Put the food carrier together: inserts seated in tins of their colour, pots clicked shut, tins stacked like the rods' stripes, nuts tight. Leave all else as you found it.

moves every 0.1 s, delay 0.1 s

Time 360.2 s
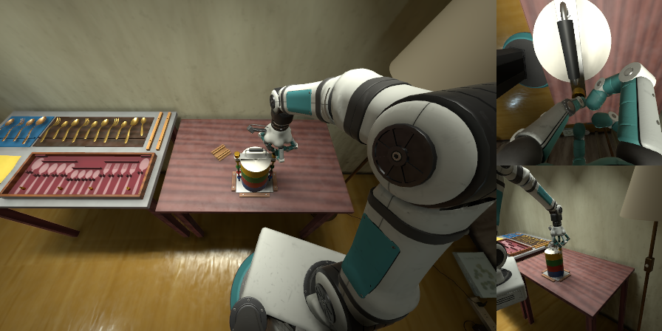C557 R523654364500600501595500531026t500508641i526492609m516522609r484522608l475492608e544538278

R502508497499553500500t500484509
R501508497499553501500t500480511
R501508497499552501500t500478511
R501508497499550501500t500477511
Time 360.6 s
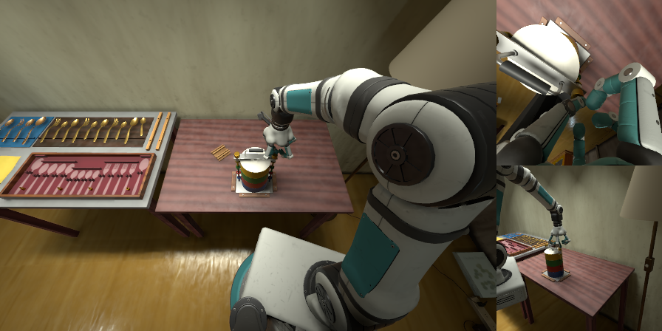C557 R524653364500600501589500454026t500508642i526492609m516522609r484522608l475492608e543538278

R500509497500544500500t500476511
R499509497500534500500t500476511
R499509496499519501500
R498509497499507501500t500476511
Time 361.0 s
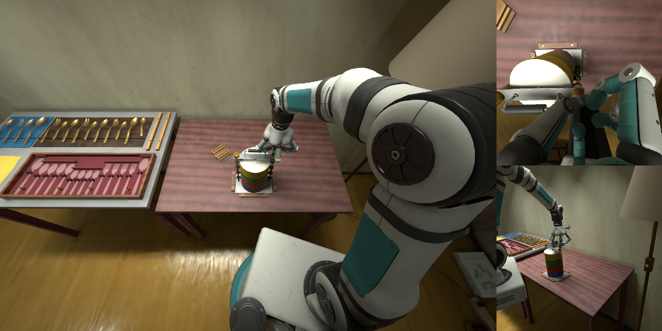C557 R524653364500600501550501414024t500505643i526492609m516522609r484522608l475492608e543538279

Rt500476511
hold
Rt500475512
R498504497t500474512
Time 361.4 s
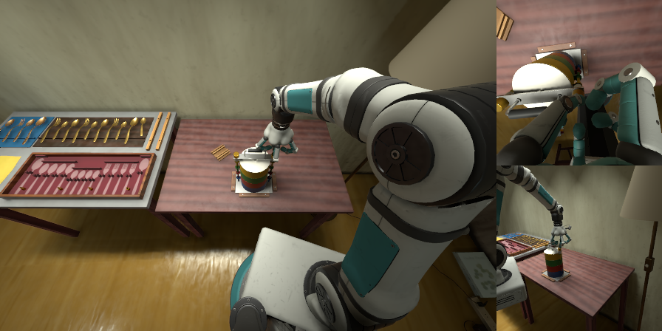C557 R524653364500600501548500412023t500504643i526492609m516522609r484522608l475492608e543539279

R498494497
R498487498500489500500t500475511
R499484500500468500500t500480507
R501482499500454500500t500510497
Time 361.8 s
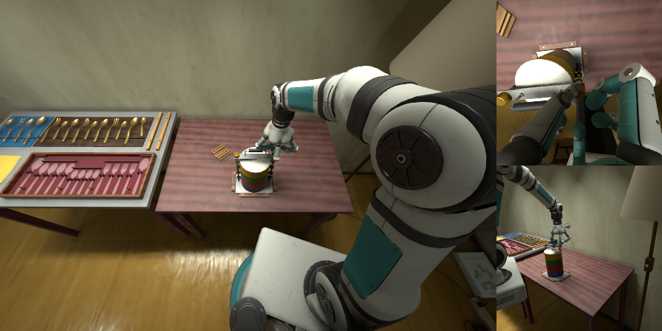C557 R524649363500600500560500420034t500479655i526492609m516522609r484522608l475492608e544537276

R502482498500450501500t500518494
R500482498500449500500t500519493
R495484499500448500500
R490488499500446500500t500505497
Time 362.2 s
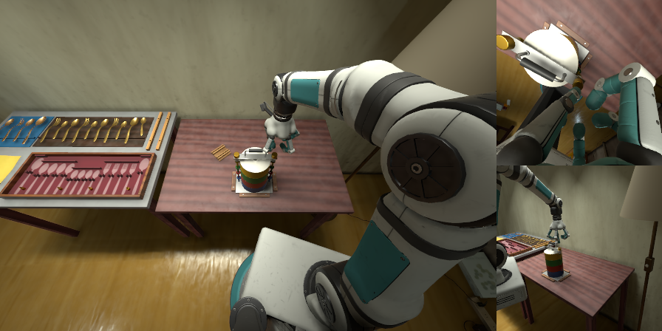C557 R523642363500600500599500485023t500495649i526492609m516522609r484522608l475492608e545536273

R484494498500445500500t500503498
R478497498500444500500
R473499498500444500500
R470500498500444500500t500501500
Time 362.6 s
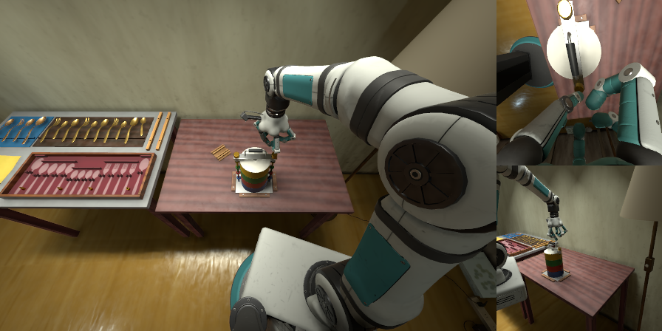C557 R515639363500600500577499564021t500499647i526492609m516522609r484522608l475492608e542537273

R467500498500444500500
R466499498500444500500
R467499498499444500500
R469499498499444501500
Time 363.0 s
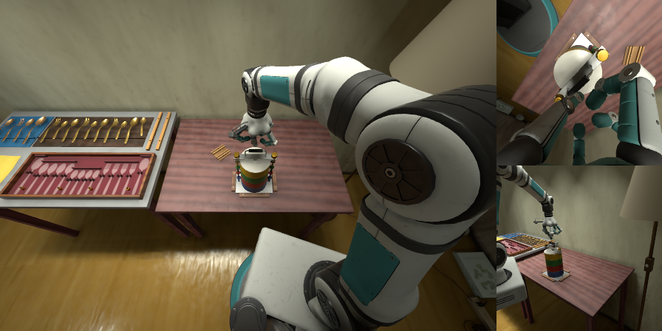C557 R500639362501600500501500600020t500500647i526492609m516522609r484522608l475492608e537539276

R472500498500444501500
R476500498500444501500
R482504498500445500500
R488509498500446500500
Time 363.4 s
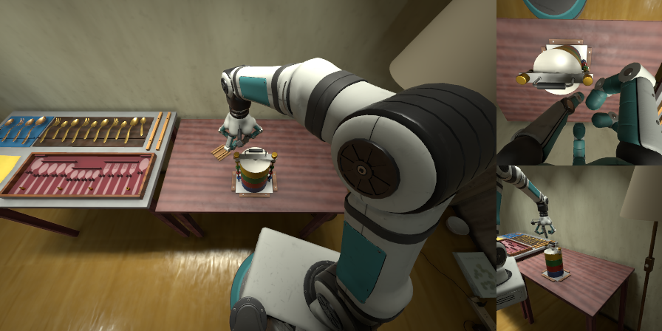C557 R488640362500600500424500565020t500500647i526492609m516522609r484522608l475492608e533540279

R494512499500448501500
R499515499500449501500
R501516499501449500500
R501516499501449500500
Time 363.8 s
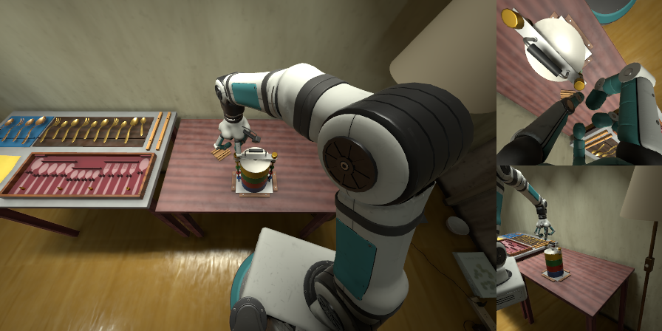C557 R485646362500600500400500491020t500500647i526492609m516522609r484522608l475492608e531542281

R501514498500454500500
R501508499500465500500
R501506499500481500500
R502509499500499500500
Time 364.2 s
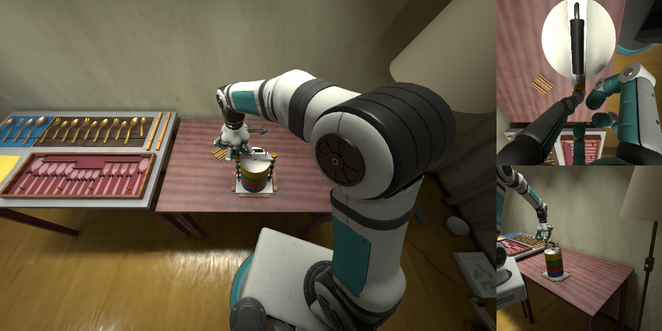C557 R485652362500600500424500435020t500500647i526492609m516522609r484522608l475492608e531543283

R502510499500519500500t500499500
R500510498500537500500t500499500
R499510497500548500500t500497501
R499509497499552500500t500494503
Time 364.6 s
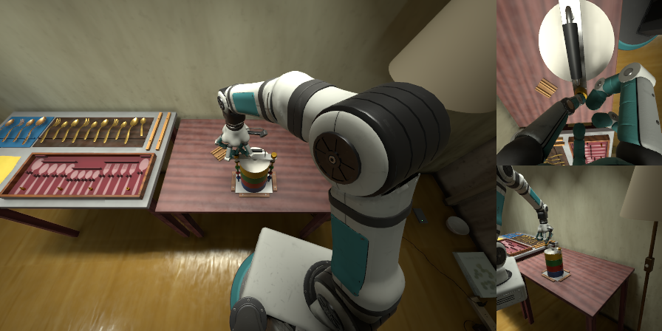C557 R485653363500600501406500467023t500505643i526492609m516522609r484522608l475492608e530543284

R499508497499553500500
R499508498500553500500t500491505
R499508499500552500500t500491505
R499509499500552500500t500492505
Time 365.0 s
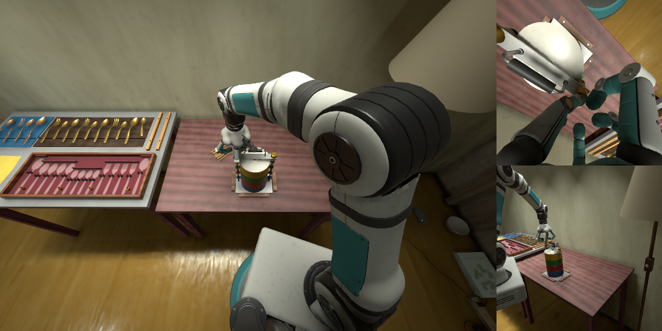C557 R485653362500600501410500544023t500504643i526492609m516522609r484522608l475492608e530543284

R499509500500553500500t500492505
R499509500500553500500t500492505
R500509500499552500500t500491506
R500509500499552501500
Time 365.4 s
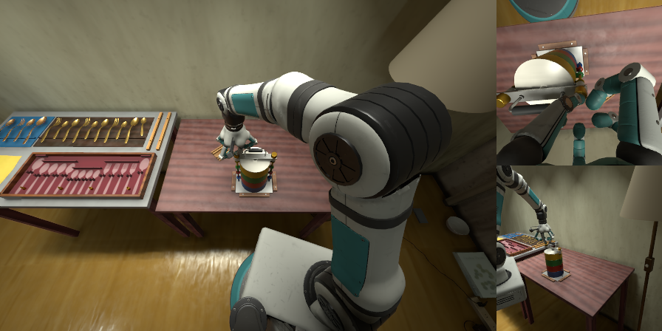C557 R485653362500600501468499595022t500503644i526492609m516522609r484522608l475492608e530543284

R500510501500552500500
R501510501500552500500t500490505
R501510500499552500500t500491505
R501510500499553500500
